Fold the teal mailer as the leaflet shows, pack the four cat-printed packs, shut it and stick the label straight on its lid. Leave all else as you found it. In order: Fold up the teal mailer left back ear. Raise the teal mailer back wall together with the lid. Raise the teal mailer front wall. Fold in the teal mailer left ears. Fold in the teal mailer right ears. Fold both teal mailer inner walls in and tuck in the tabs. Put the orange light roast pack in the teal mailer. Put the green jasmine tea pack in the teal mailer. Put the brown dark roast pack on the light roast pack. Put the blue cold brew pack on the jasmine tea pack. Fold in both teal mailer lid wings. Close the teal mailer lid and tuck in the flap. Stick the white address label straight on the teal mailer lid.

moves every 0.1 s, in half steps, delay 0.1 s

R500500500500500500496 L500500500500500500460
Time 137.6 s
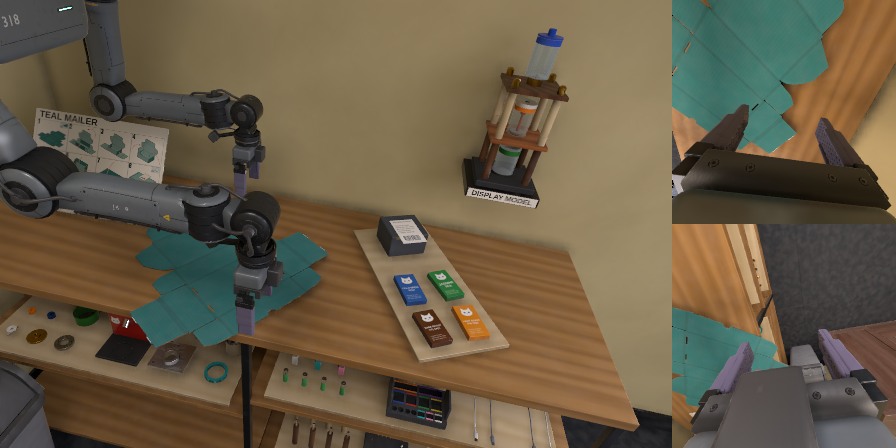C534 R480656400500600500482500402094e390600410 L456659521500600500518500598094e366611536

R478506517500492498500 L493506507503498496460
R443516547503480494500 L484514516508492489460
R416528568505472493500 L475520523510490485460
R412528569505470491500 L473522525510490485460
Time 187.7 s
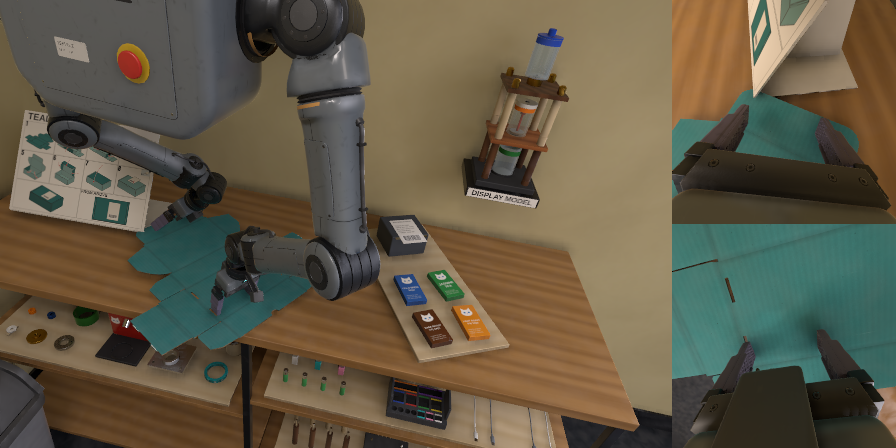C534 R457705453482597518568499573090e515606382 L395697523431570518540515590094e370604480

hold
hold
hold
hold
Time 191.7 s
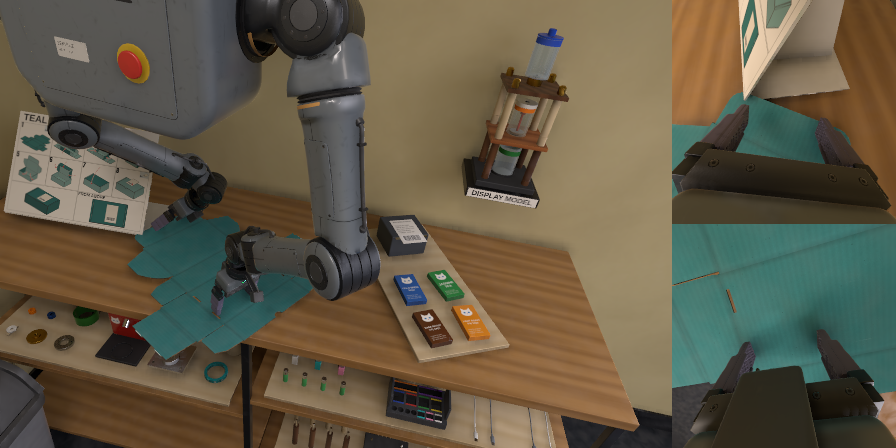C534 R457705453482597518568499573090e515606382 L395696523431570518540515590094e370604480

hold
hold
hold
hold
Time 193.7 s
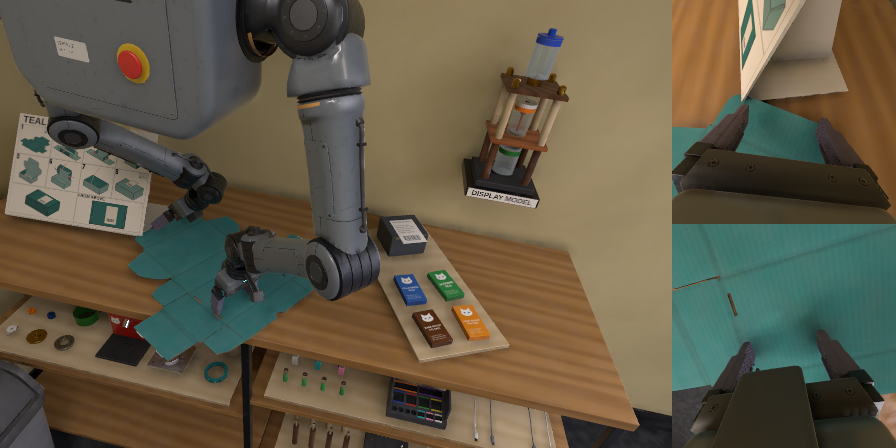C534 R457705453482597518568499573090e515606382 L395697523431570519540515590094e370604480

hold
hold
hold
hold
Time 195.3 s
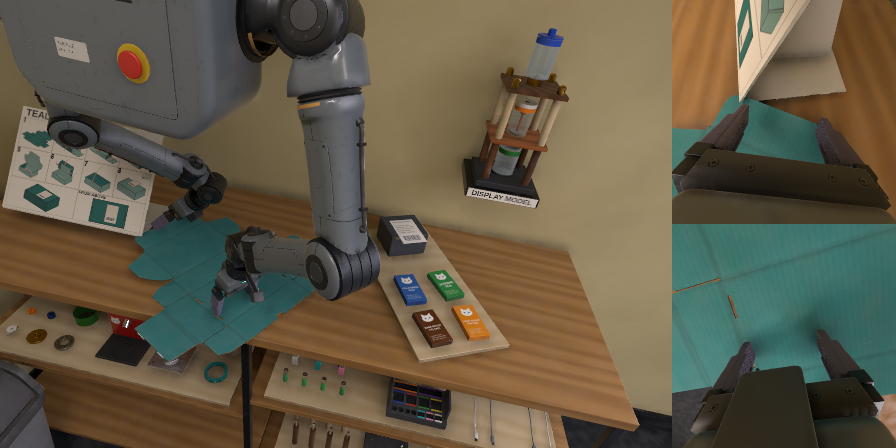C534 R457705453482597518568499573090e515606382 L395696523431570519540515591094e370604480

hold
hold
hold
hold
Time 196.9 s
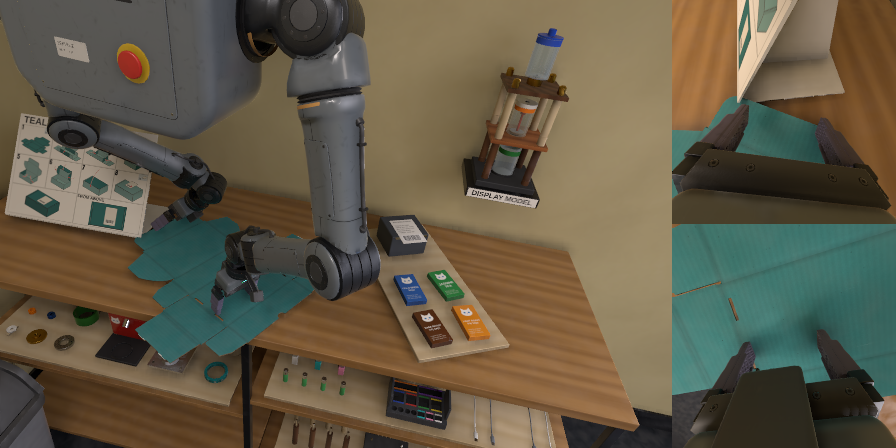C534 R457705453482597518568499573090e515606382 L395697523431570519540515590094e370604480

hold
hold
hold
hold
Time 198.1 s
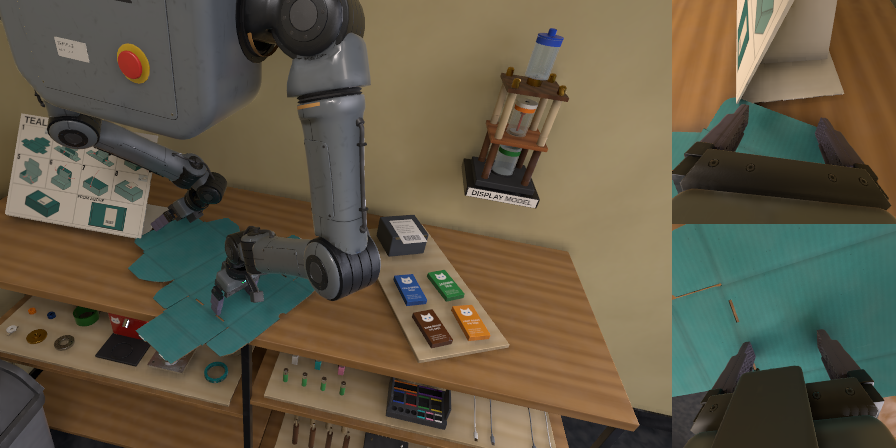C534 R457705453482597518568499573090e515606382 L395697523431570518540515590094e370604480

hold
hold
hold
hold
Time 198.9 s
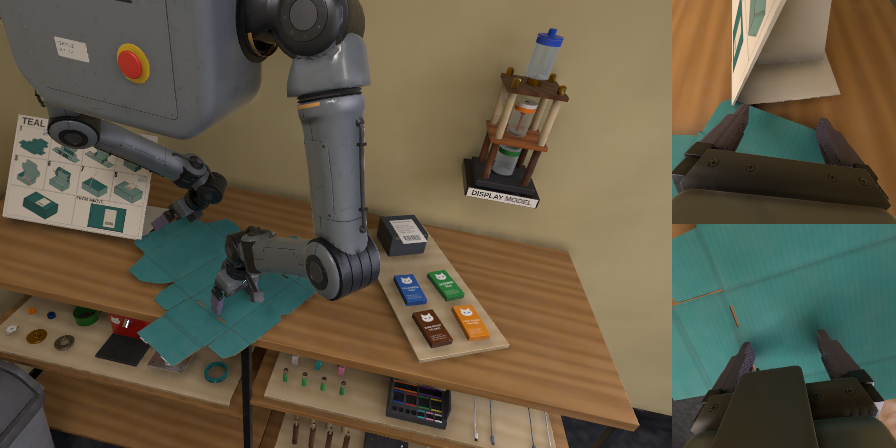C534 R457705453482597518568499573090e515606382 L395696523431570518540515590094e370604480

hold
hold
hold
hold
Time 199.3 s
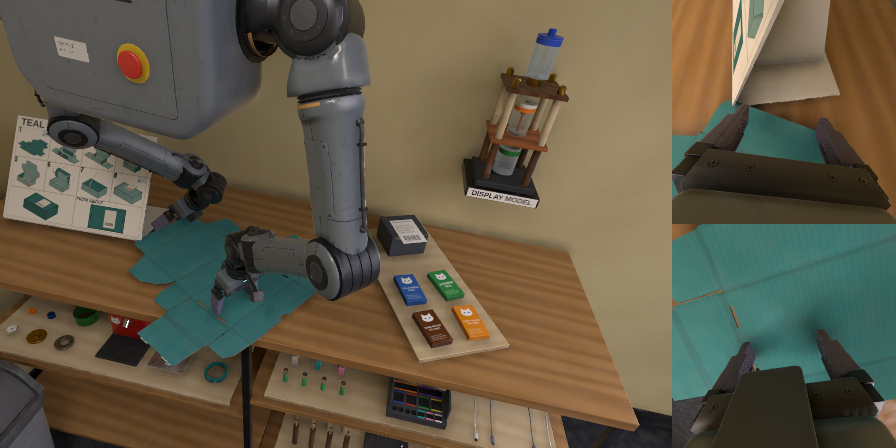C534 R457705453482597518568499573090e515606382 L395697523431570519540515590094e370604480

hold
hold
hold
hold
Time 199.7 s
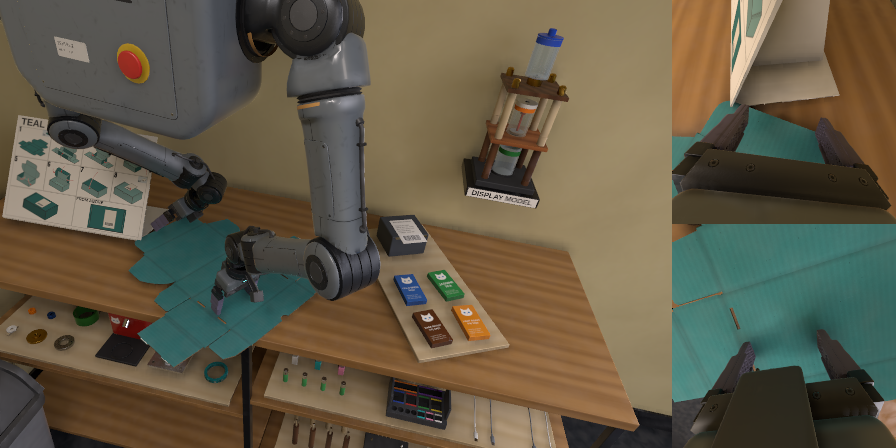C534 R457705453482597518568499573090e515606382 L395697523431570518540515590094e370604480

hold
hold
hold
hold
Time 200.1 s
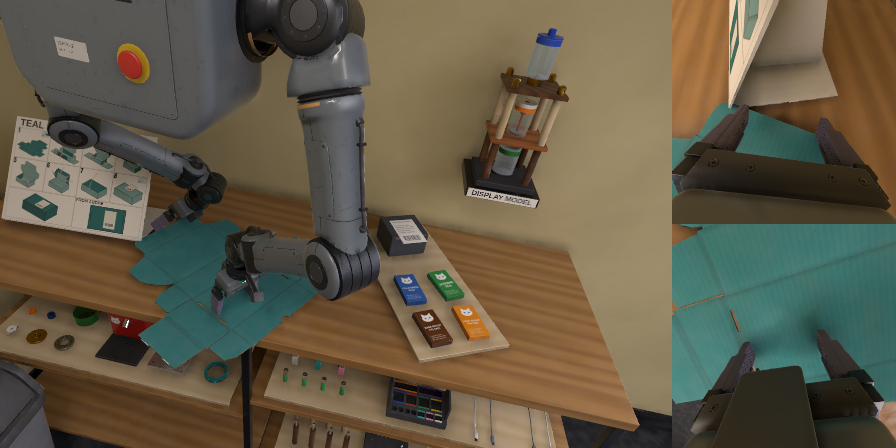C534 R457705453482597518568499573090e515606382 L395697523431570518540515590094e370604480

hold
hold
hold
hold
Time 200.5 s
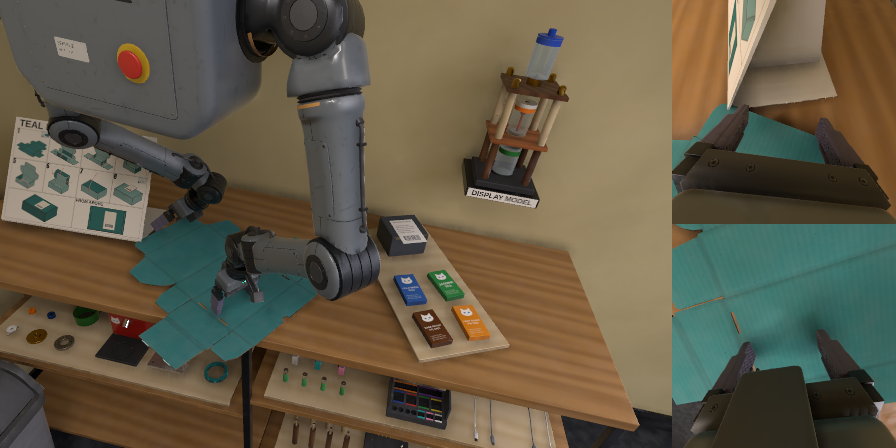C534 R457705453482597518568499573090e515606382 L395697523431570518540516590094e370604480

hold
hold
hold
hold
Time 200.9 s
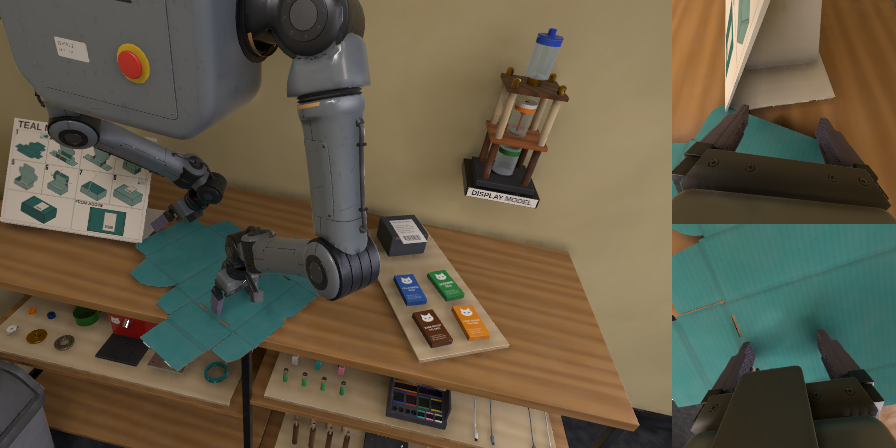C534 R457705453482597518568499573090e515606382 L395697523431570518540516590094e370604480

hold
hold
hold
hold
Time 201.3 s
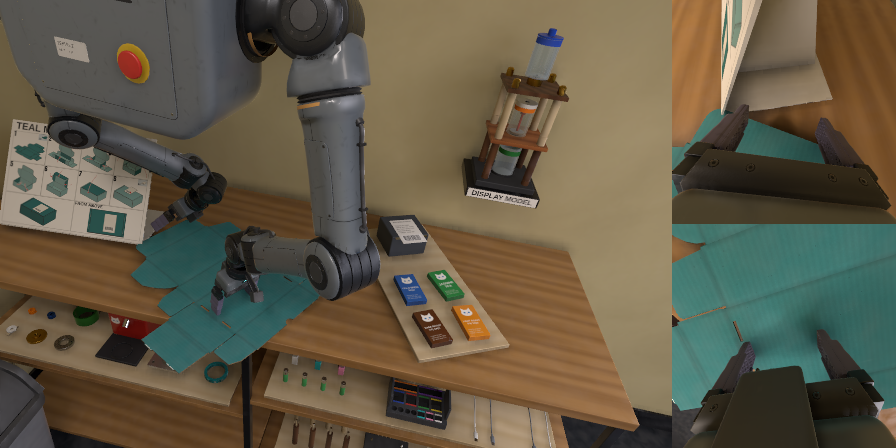C534 R457705453482597518568499573090e515606382 L395697523431570518540516590094e370604480

hold
hold
hold
hold
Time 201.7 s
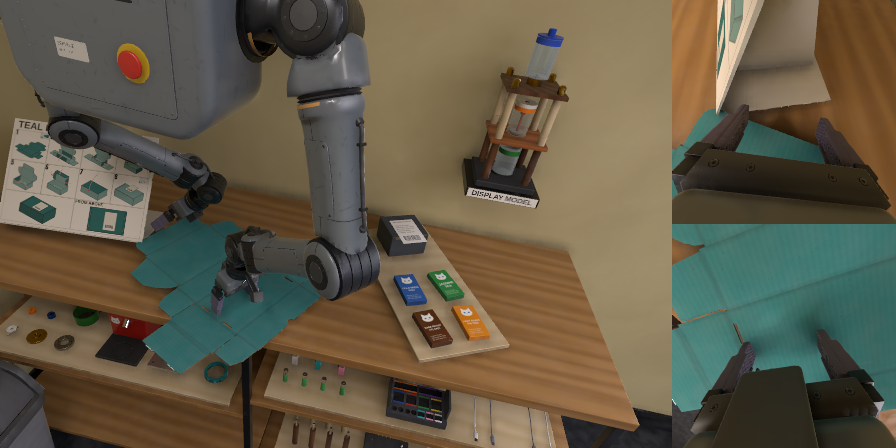C534 R457705453482597518568499573090e515606382 L395697523431570518540516590094e370604480

hold
hold
hold
hold
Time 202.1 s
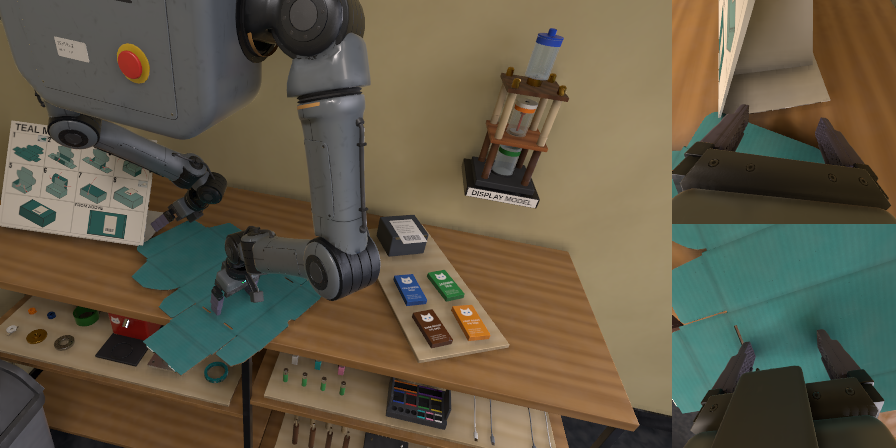C534 R457705453482597518568499573090e515606382 L395697523431570518540516590094e370604480

hold
hold
hold
hold
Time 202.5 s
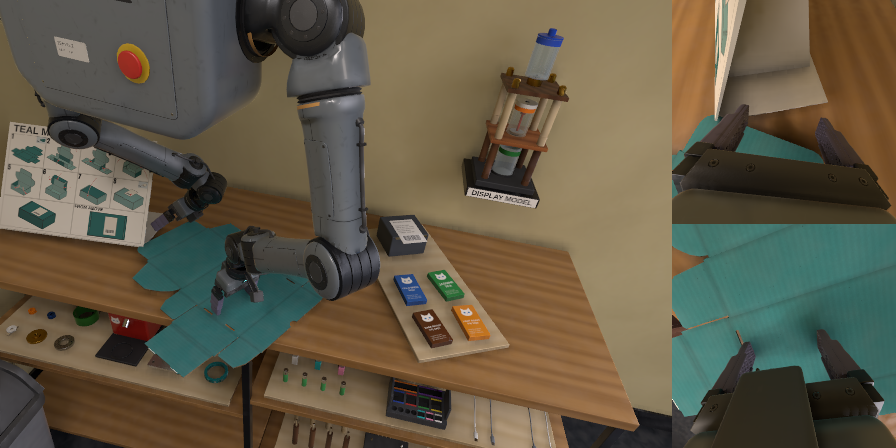C534 R457705453482597518568499573090e515606382 L395697523431570518540516590094e370604480

hold
hold
hold
hold
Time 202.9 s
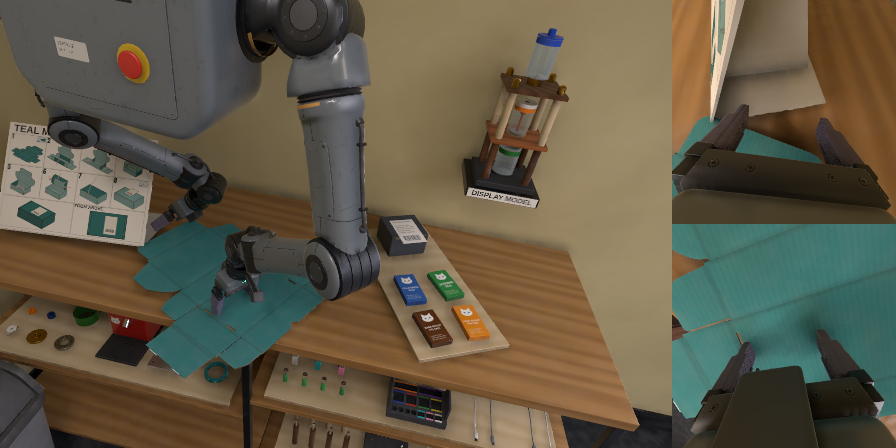C534 R457705453482597518568499573090e515606382 L395697523431570518540516590094e370604480

hold
hold
hold
hold
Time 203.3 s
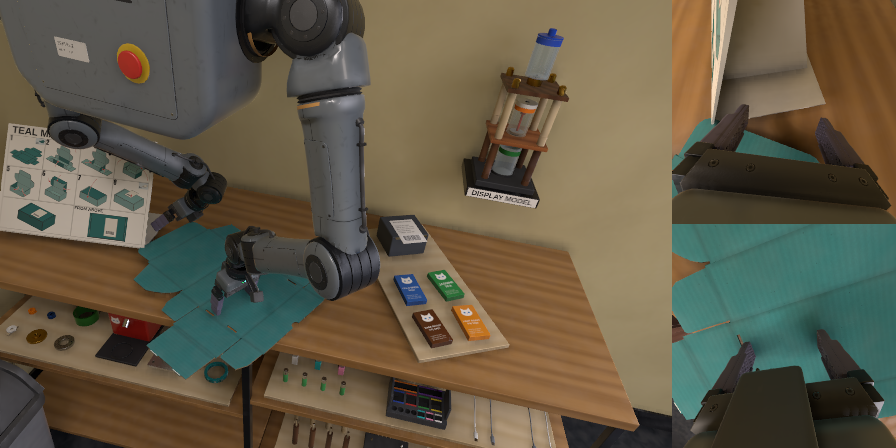C534 R457705453482597518568499573090e515606382 L395697523431570518540516590094e370604480

hold
hold
hold
hold
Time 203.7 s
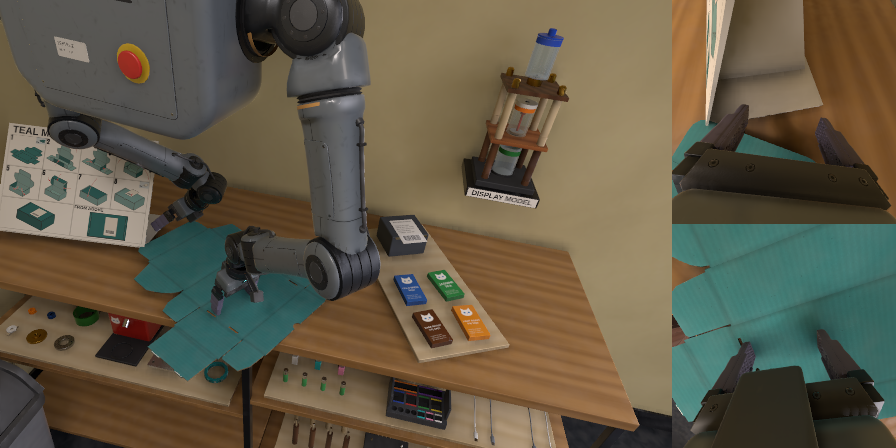C534 R457705453482597518568499573090e515606382 L395697523431570518540516590094e370604480

hold
hold
hold
hold
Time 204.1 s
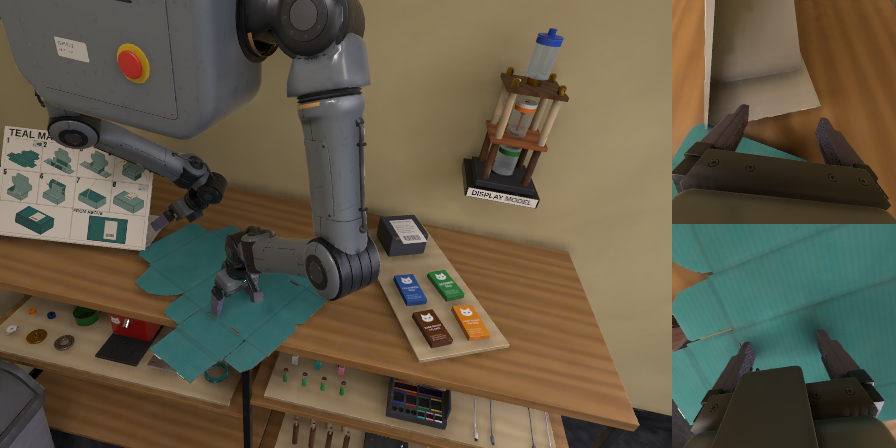C534 R457705453482597518568499573090e515606382 L395697523431570518540516590094e370604480

hold
hold
hold
hold
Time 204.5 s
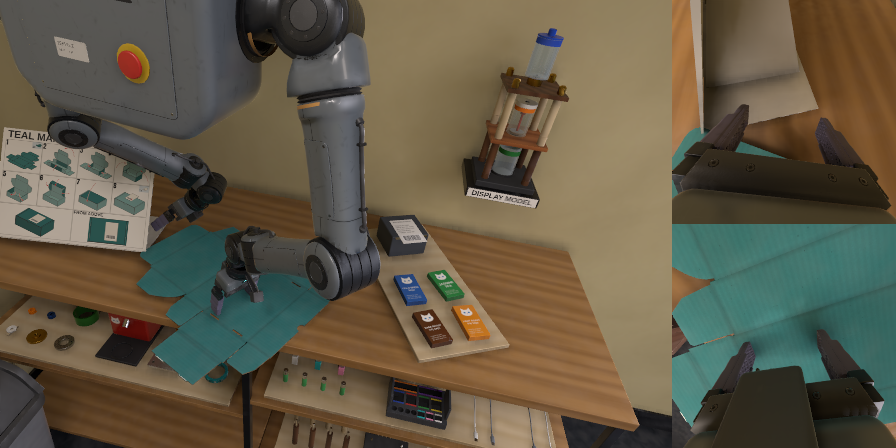C534 R457705453482597518568499573090e515606382 L395697523431570518540516590094e370604480

hold
hold
hold
hold
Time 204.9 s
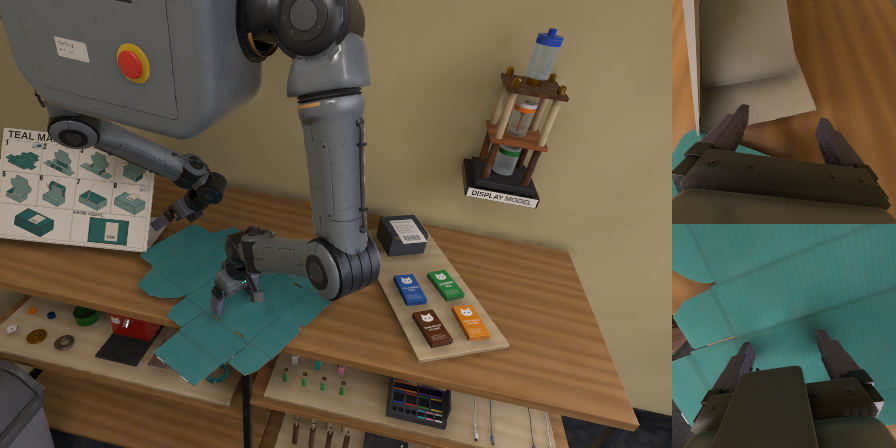C534 R457705453482597518568499573090e515606382 L395697523431570518540516590094e370604480

hold
hold
hold
hold
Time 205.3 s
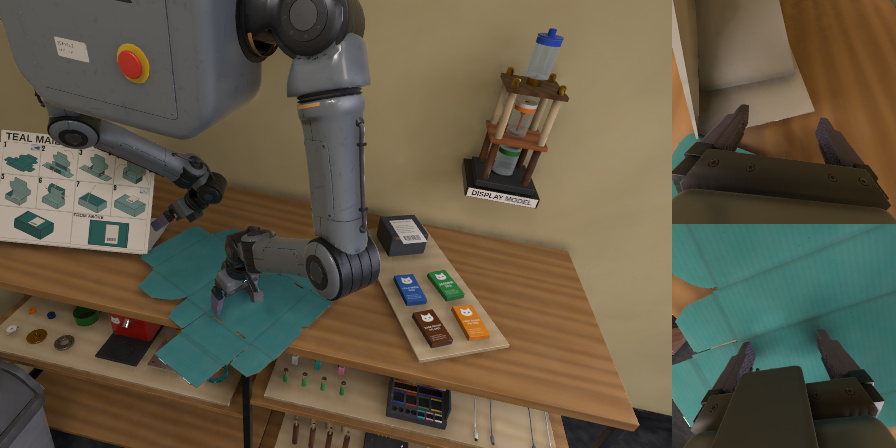C534 R457705453482597518568499573090e515606382 L395697523431570518540516590094e370604480

hold
hold
hold
hold
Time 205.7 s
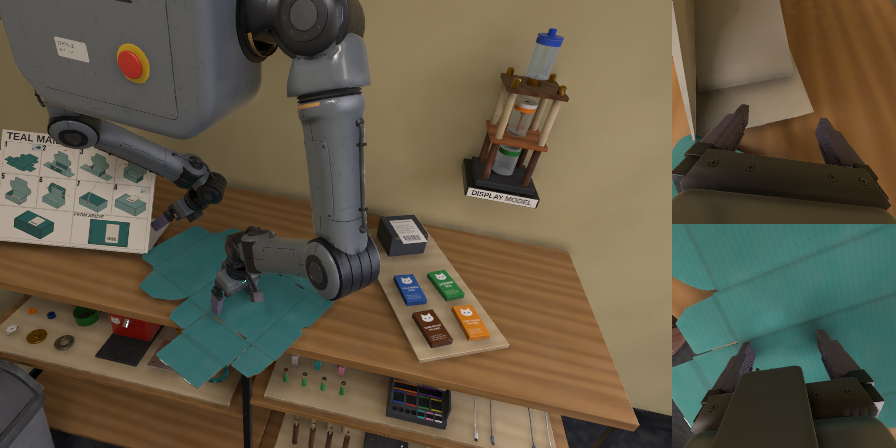C534 R457705453482597518568499573090e515606382 L395697523431570518540516590094e370604480

hold
hold
hold
hold
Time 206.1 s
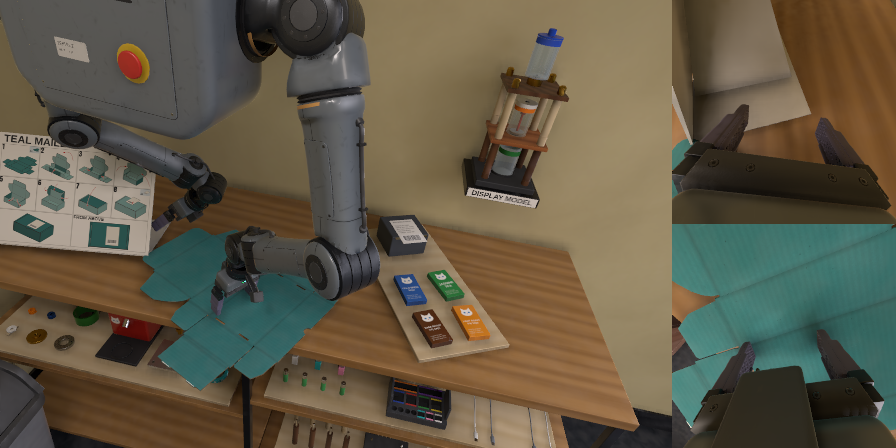C534 R457705453482597518568499573090e515606382 L395697523431570518540516590094e370604480

hold
hold
hold
hold
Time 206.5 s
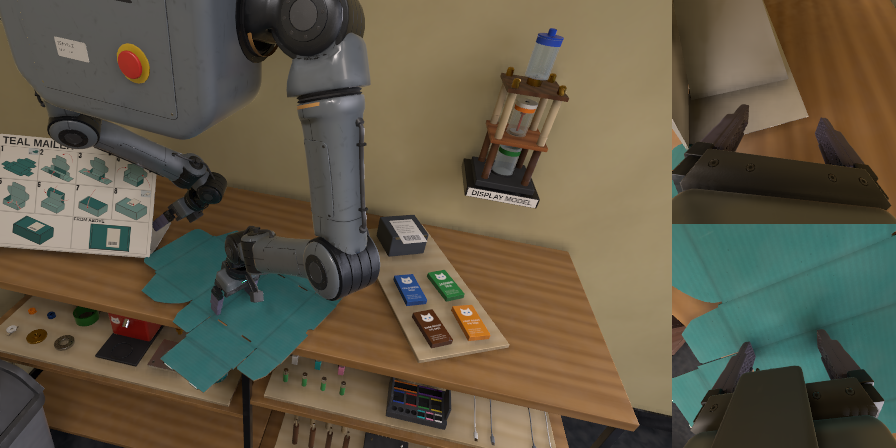C534 R457705453482597518568499573090e515606382 L395697523431570518540516590094e370604480

hold
hold
hold
hold
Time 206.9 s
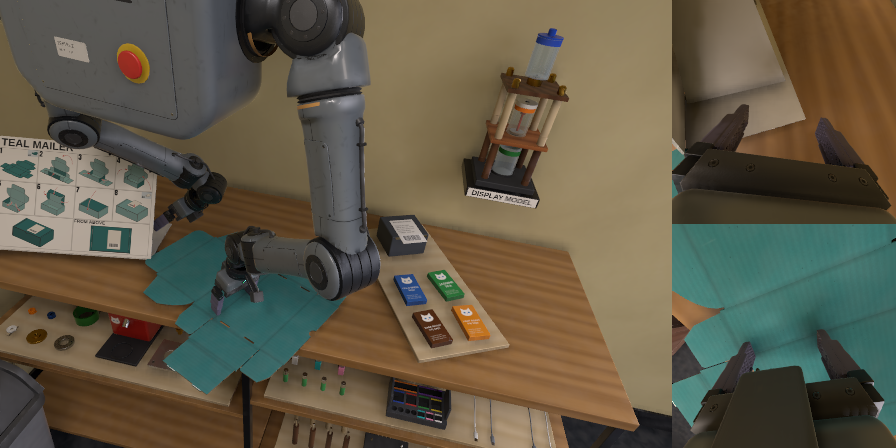C534 R457705453482597518568499573090e515606382 L395697523431570518540516590094e370604480

hold
hold
hold
hold
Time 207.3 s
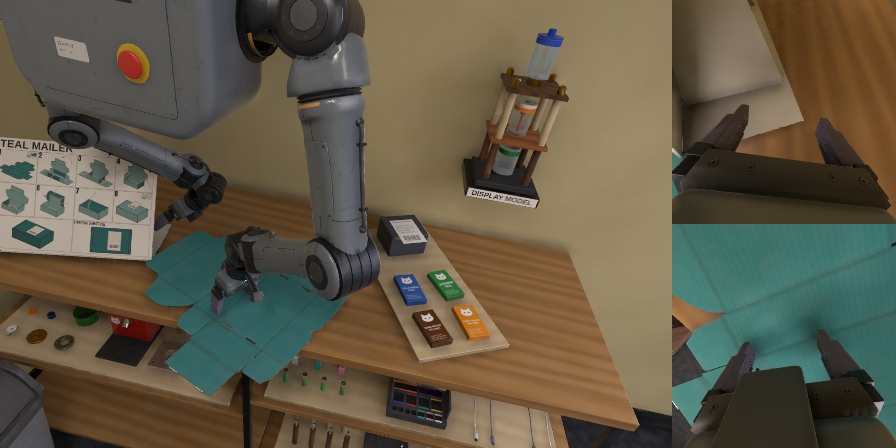C534 R457705453482597518568499573090e515606382 L395697523431570518540516590094e370604480

hold
hold
hold
hold
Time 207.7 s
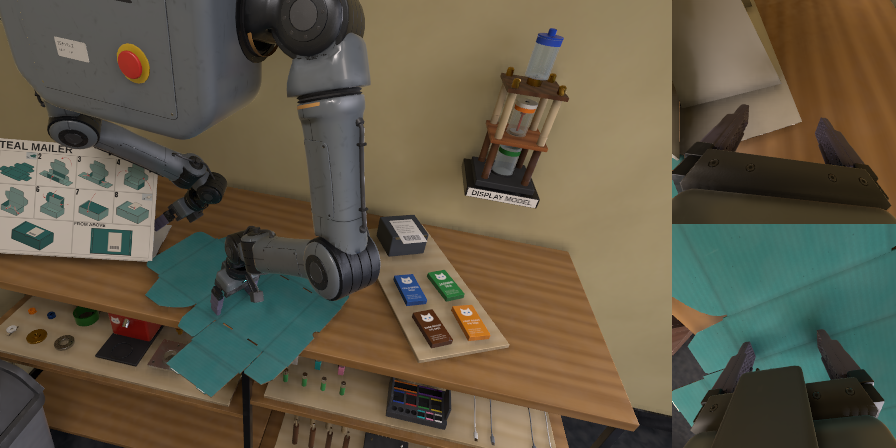C534 R457705453482597518568499573090e515606382 L395697523431570518540516590094e370604480

hold
hold
hold
hold
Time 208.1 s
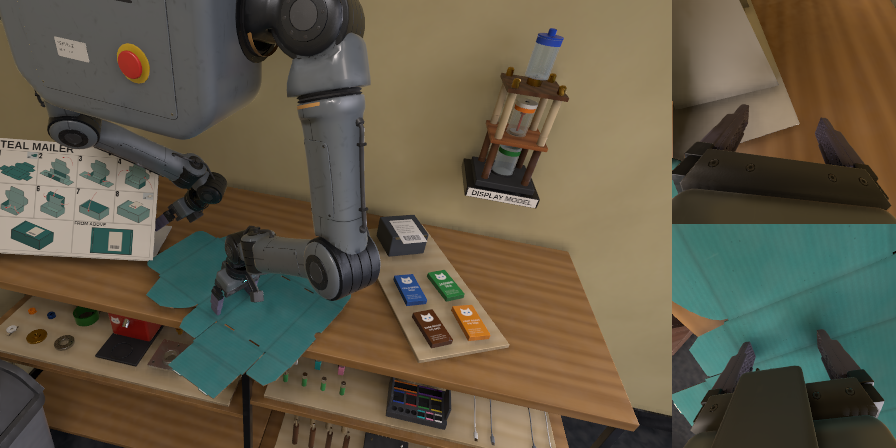C534 R457705453482597518568499573090e515606382 L395697523431570518540516590094e370604480

hold
hold
hold
hold
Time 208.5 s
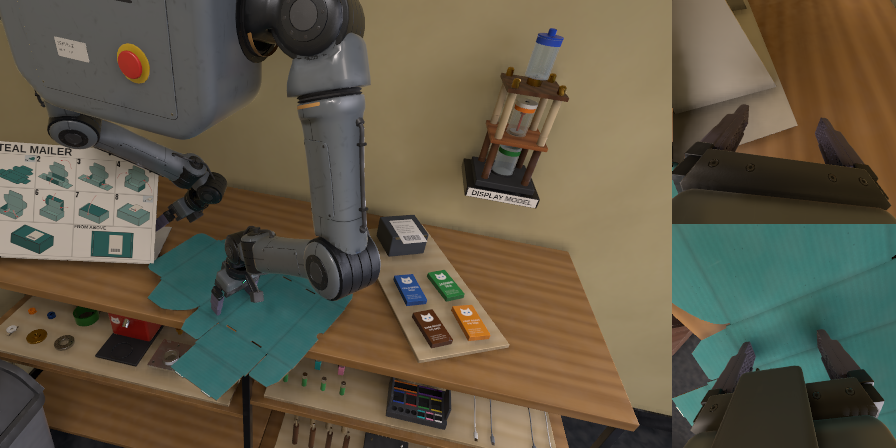C534 R457705453482597518568499573090e515606382 L395697523431570518540516590094e370604480

hold
hold
hold
hold
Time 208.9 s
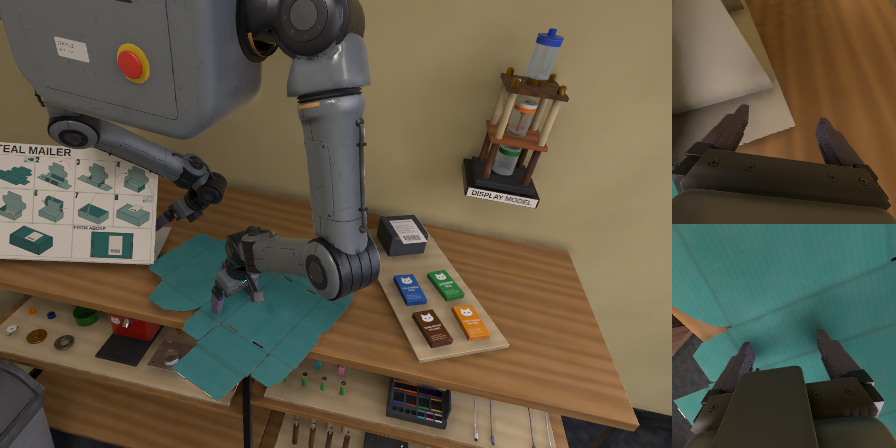C534 R457705453482597518568499573090e515606382 L395697523431570518540516590094e370604480

hold
hold
hold
hold
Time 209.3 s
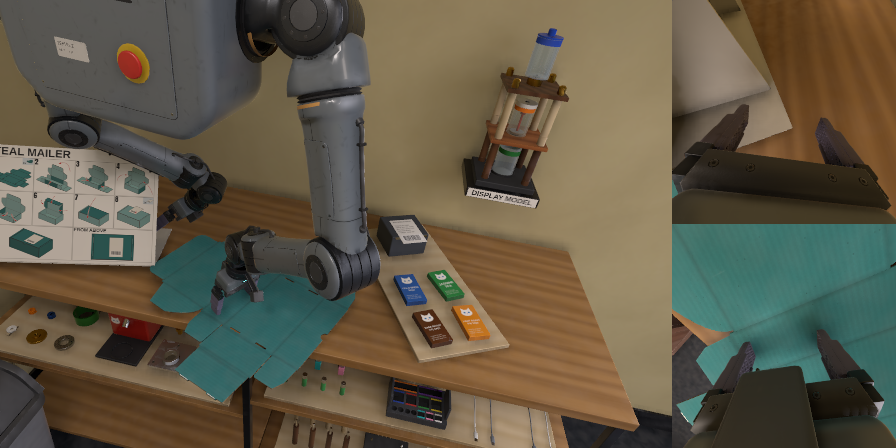C534 R457705453482597518568499573090e515606382 L395697523431570518540516590094e370604480

hold
hold
hold
hold
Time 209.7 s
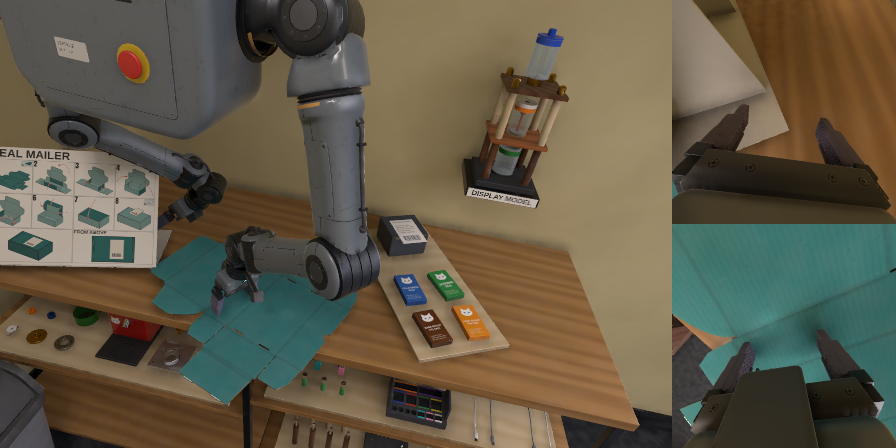C534 R457705453482597518568499573090e515606382 L395697523431570518540516590094e370604480

hold
hold
hold
hold
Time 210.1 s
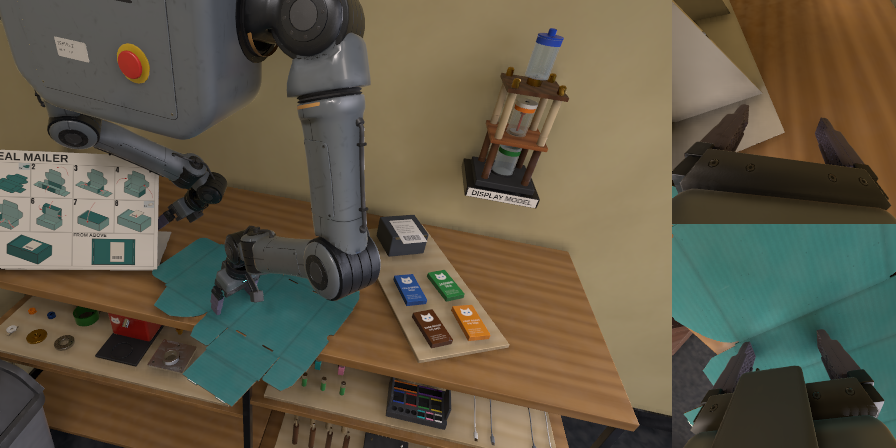C534 R457705453482597518568499573090e515606382 L395697523431570518540516590094e370604480

hold
hold
hold
hold
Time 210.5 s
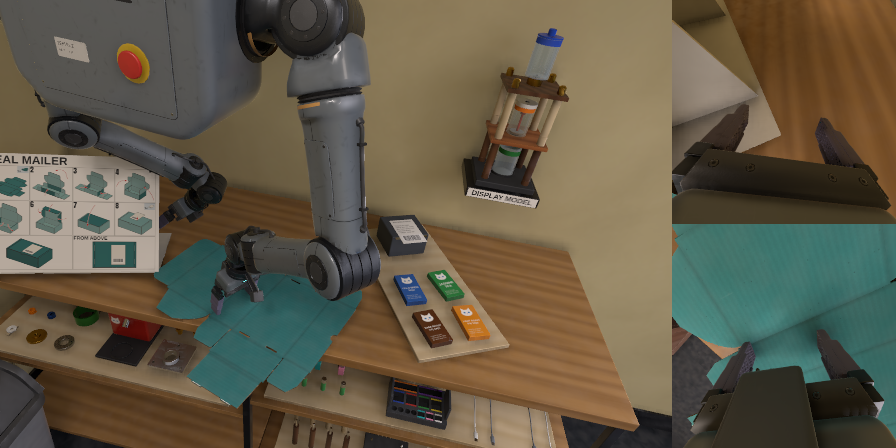C534 R457705453482597518568499573090e515606382 L395697523431570518540516590094e370604480

hold
hold
hold
hold
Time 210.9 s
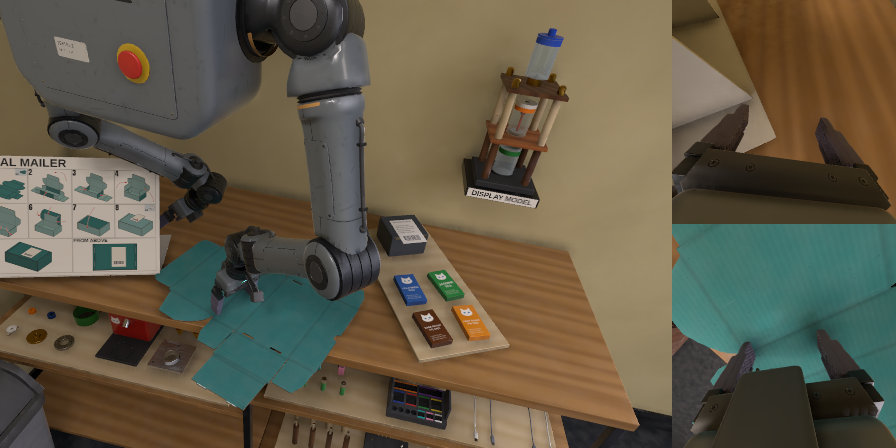C534 R457704453482597518568499573090e515606382 L395697523431570518540516590094e370604480

hold
hold
hold
hold
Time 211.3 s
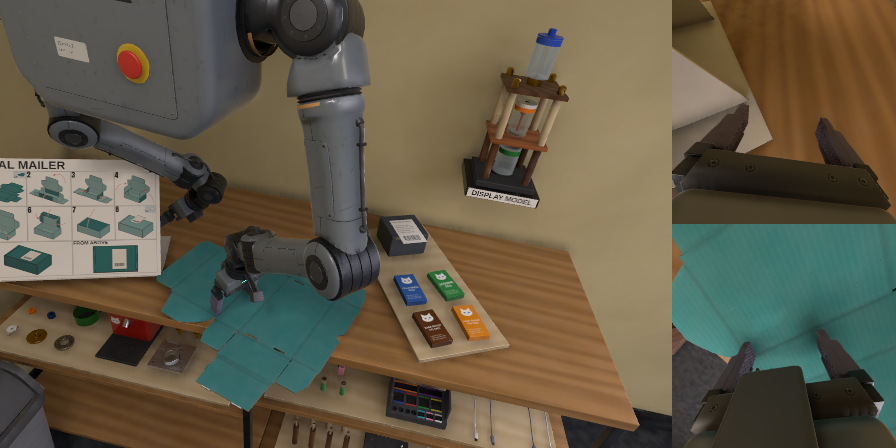C534 R457705453482597518568499574090e515606382 L395697523431570518540516590094e370604480

hold
hold
hold
hold
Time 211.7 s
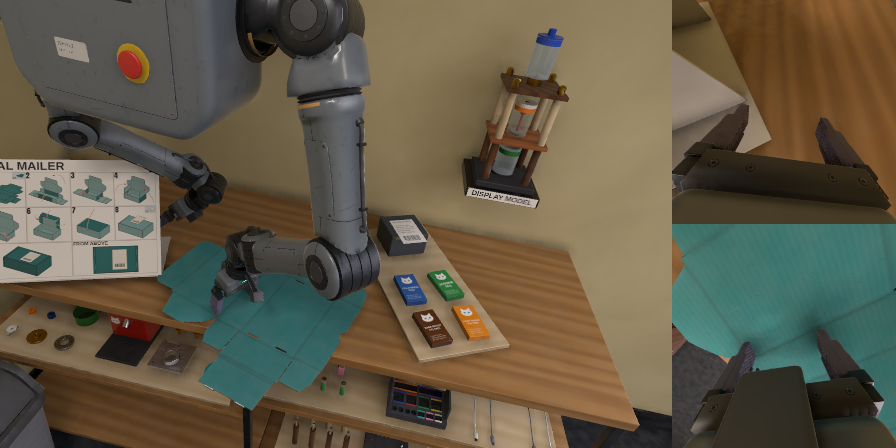C534 R457705453482597518568499574090e515606382 L395697523431570518540516590094e370604480

hold
hold
hold
R500504498
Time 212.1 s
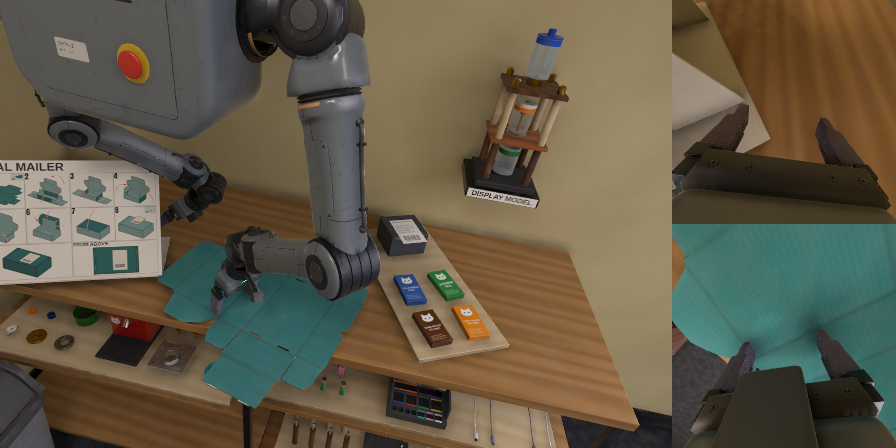C534 R457705453482597518568499574090e515606382 L395697523431570518540516590094e370604480

R500512500
R500520500
R502522498
hold
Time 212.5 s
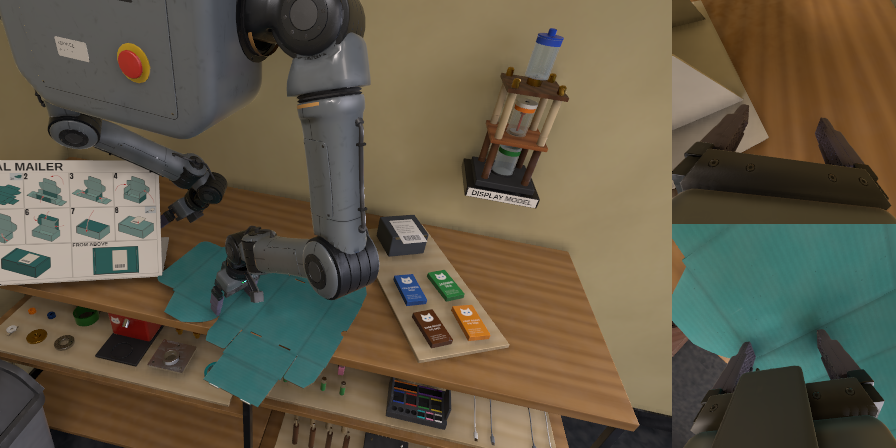C534 R456705454481597517567500574090e515606382 L395697523431570518540516590094e370603480

hold
hold
hold
hold
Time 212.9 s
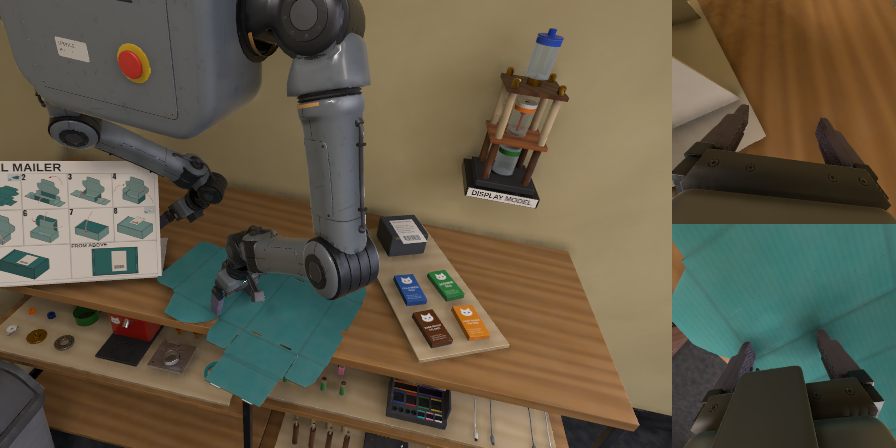C534 R457705454481597517567500574090e515606382 L395697523431570518540516590094e370603480

hold
hold
hold
hold
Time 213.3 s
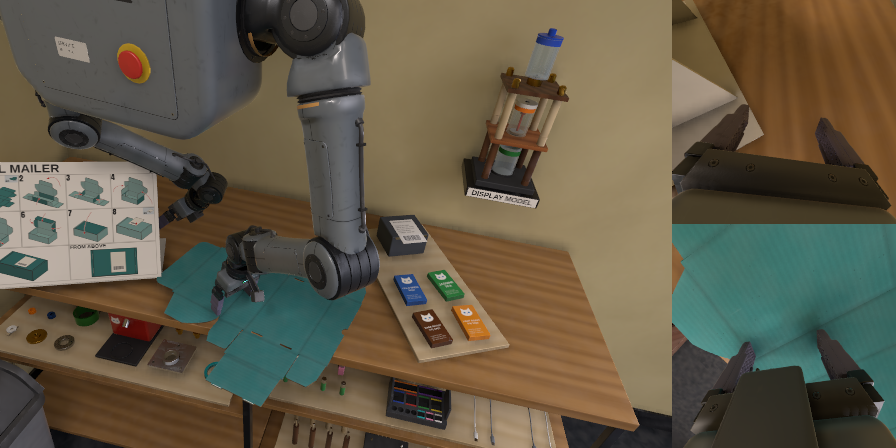C534 R457705453481597517567500574090e515606382 L395697523431570518540516590094e370604480

hold
L481500456500476500460
L462502413500452500460
L453506393500444500460
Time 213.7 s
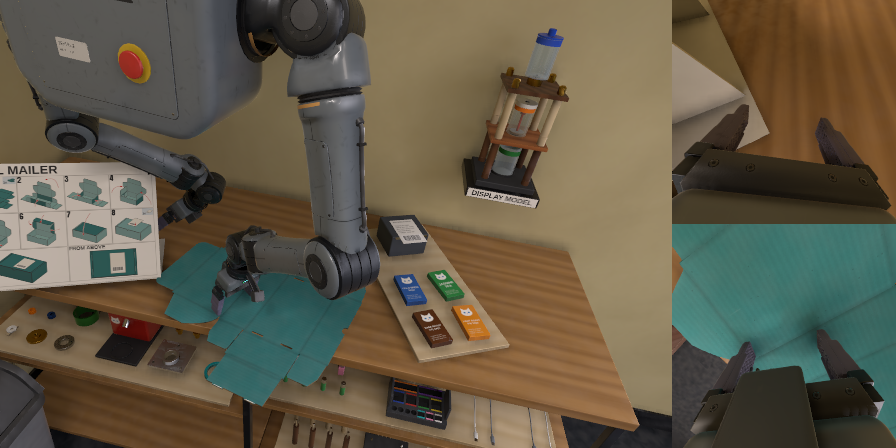C534 R457705454481597517567500574090e515606382 L392697517429570509528515595094e369604477

L456508405500446502460
R500522498 L471522443500468502467
L490538480500490500500
R498500500500500500500 L498500500500500500500
